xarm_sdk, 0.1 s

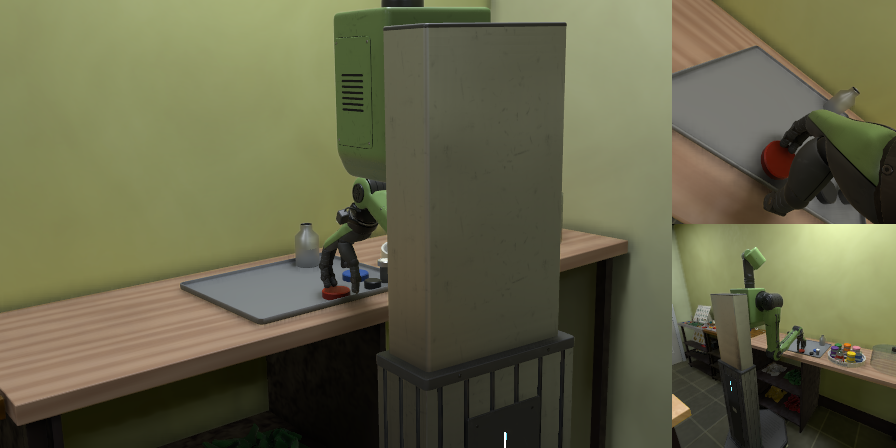R 450 -129 36, -6 -1 -100, 99 11 -6, 67, tips 15 5 124, 24 88 126, 6 87 125, -10 40 66. Base. Camera -904 696 496, 84 -50 -21, -52 -85 -3
arm.set_servo_cartesian([449.5, -129.2, 35.9, -176.6, 0.2, 96.2])
arm.set_gripper_position(594)
arm.move_thumb(15.0, 5.4, 124.2)
arm.move_index(23.7, 88.2, 125.6)
arm.move_middle(6.2, 86.9, 125.2)
arm.move_ring(-9.7, 40.5, 65.9)
base.move(0.0, 0.0, 0.0)

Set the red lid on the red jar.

arm.set_servo_cartesian([459.4, -128.0, 36.0, -176.1, -0.1, 96.1])
arm.set_gripper_position(607)
arm.move_thumb(15.1, 5.2, 124.1)
arm.move_index(23.6, 88.4, 124.8)
arm.move_middle(6.2, 88.7, 125.6)
arm.move_ring(-9.8, 40.6, 65.5)
